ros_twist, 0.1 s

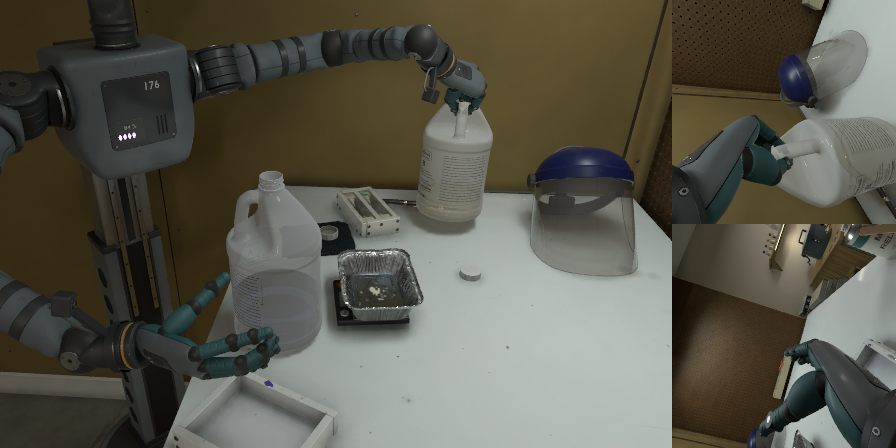R 571 -88 209, 15 93 34, 98 -11 -15, 96, tips 15 -13 123, 21 106 124, 4 106 125, -13 107 122, -28 104 102. L 371 597 278, -43 43 -79, -70 -71 0, 0, tips 16 -43 122, 18 -52 123, 6 -45 63, -10 -43 55, -22 -42 51. Camera 1076 -379 643, -66 58 -48, 66 75 1

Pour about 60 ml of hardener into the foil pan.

right_twist: {linear: {x: 0.000, y: 0.000, z: 0.000}, angular: {x: 0.00, y: 0.00, z: 0.00}}
right_gripper: {position: 0.096}
right_thumb: {thumb_x: 0.000, thumb_y: 0.000, thumb_z: 0.000}
right_index: {index_x: 0.000, index_y: 0.000, index_z: 0.000}
right_middle: {middle_x: 0.000, middle_y: 0.000, middle_z: 0.000}
right_ring: {ring_x: 0.000, ring_y: 0.000, ring_z: 0.000}
right_little: {little_x: 0.000, little_y: 0.000, little_z: 0.000}
left_twist: {linear: {x: 0.008, y: -0.009, z: -0.050}, angular: {x: 0.00, y: 0.00, z: 0.00}}
left_gripper: {position: 0.000}
left_thumb: {thumb_x: 0.000, thumb_y: 0.000, thumb_z: 0.000}
left_index: {index_x: 0.000, index_y: 0.000, index_z: 0.000}
left_middle: {middle_x: 0.000, middle_y: 0.000, middle_z: 0.000}
left_ring: {ring_x: 0.000, ring_y: 0.000, ring_z: 0.000}
left_little: {little_x: 0.000, little_y: 0.000, little_z: 0.000}
